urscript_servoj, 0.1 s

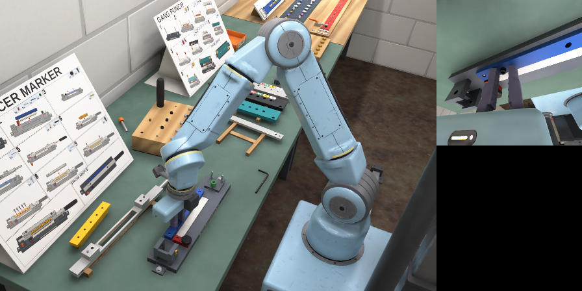R joints 7 31 46 122 -48 47 -117, 420 201 900, 0 0 -100, -20 -98 0, 17. Torso joints 473. Base. Camera 85 862 1717, 28 -73 -62, -90 -42 9
servoj([0.1155, 0.5492, 0.8113, 2.1337, -0.8386, 0.8262, -2.0386])
rq_move(196)
set_torso([0.473])
set_base([0.000, 0.000, 0.0000])

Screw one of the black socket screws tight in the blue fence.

servoj([0.1795, 0.5959, 0.9049, 2.1232, -0.9335, 0.8779, -2.4506])
